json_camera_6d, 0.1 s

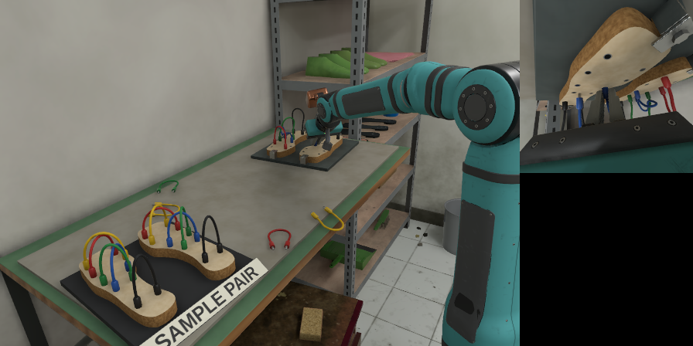R 192 -110 1313, -11 37 92, -97 15 -18, 10. Camera 490, -6 -92 -39
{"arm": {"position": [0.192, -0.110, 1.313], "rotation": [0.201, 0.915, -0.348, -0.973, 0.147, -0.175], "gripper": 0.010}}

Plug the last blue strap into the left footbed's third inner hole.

{"arm": {"position": [0.192, -0.110, 1.314], "rotation": [0.202, 0.915, -0.350, -0.973, 0.147, -0.175], "gripper": 0.022}}
